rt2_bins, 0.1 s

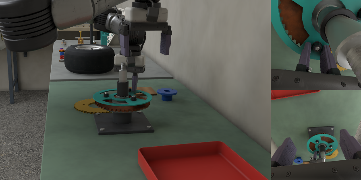R 505 -334 272, 0 0 -100, -97 -23 0, 94. L 481 -80 109, -1 -7 -100, -98 21 0, 23. Base. Camera 419 -1238 418, 7 96 -27, 100 -6 3

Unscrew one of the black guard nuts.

0 128 128 128 128 128 128 0 130 127 128 128 128 85 194 128 128 128
